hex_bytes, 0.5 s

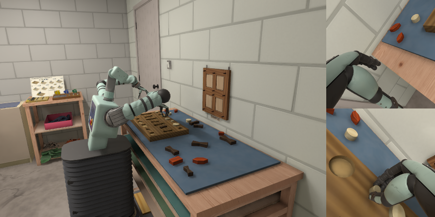R -5 506 1621, 0 100 3, 92 -1 40, 10, tips 13 27 105, 18 50 106, 4 48 105. L -201 423 1966, 0 100 -1, -99 0 -16, 81, tips 13 10 103, 18 -89 104, 3 -90 105. Base. Camera 568, -1 27 96, 100 3 0

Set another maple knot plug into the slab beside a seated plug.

7FA80C7A4800800800CD27EF76981D80988281D7FD842804800800800800800800000800800800800800800800800800800800800
